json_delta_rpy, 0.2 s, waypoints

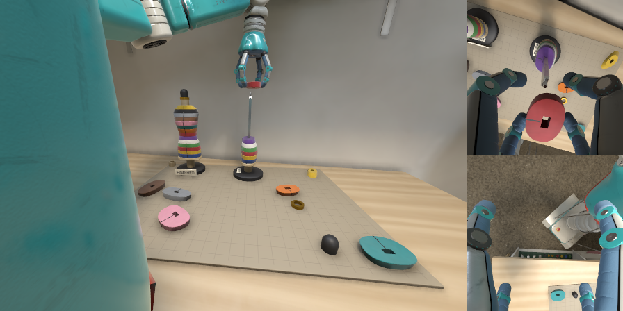R 312 -222 439, -28 -20 -94, -9 98 -19, 126, tips 0 -73 123, 72 0 123, 0 72 123, -72 0 123. L 477 485 320, 3 6 -100, 94 34 4, 59, tips 0 35 123, 35 0 123, 0 -38 123, -37 0 123. Base. Head 56 18. Camera 129 77 260, 54 78 -31, 82 -57 0

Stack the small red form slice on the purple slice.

{"right": {"position": {"x": 0.1, "y": 0.1, "z": -0.1}, "ring": {"ring_x": 0.1, "ring_y": 0.0, "ring_z": 0.0}}, "left": {"position": {"x": 0.0, "y": 0.9, "z": -0.6}, "rotation": {"roll": 0.0, "pitch": 0.0, "yaw": -0.1}, "grip": 0.35, "thumb": {"thumb_x": 0.0, "thumb_y": 0.2, "thumb_z": 0.0}, "index": {"index_x": 0.4, "index_y": 0.0, "index_z": 0.5}, "middle": {"middle_x": 0.0, "middle_y": 13.5, "middle_z": -3.0}, "ring": {"ring_x": 12.7, "ring_y": 0.0, "ring_z": -2.9}}, "base": {"forward": 0.2, "left": 0.0, "turn_left": 0.0}, "head": {"pan": -0.2, "tilt": 0.1}}
